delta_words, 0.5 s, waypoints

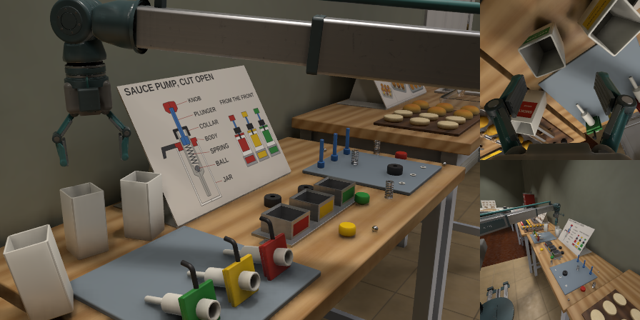R -248 255 838, 1 100 0, 95 -1 30, 85. Base. Camera 425, 0 29 96, 100 1 0

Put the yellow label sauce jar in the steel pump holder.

R left 28 down 54 ccw 21
